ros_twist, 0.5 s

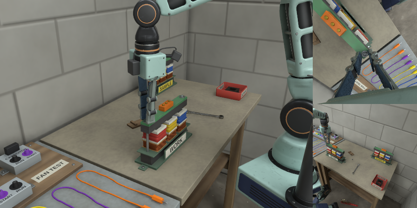R 308 326 172, 1 0 -100, -100 4 -1, 22. Base. Camera -319 717 530, 76 -51 -40, -56 -83 0

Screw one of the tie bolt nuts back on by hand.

twist: {linear: {x: 0.000, y: 0.001, z: 0.000}, angular: {x: -0.03, y: 0.00, z: 1.97}}
gripper: {position: 0.022}
cmd_vel: {linear: {x: 0.000, y: 0.000}, angular: {z: 0.000}}
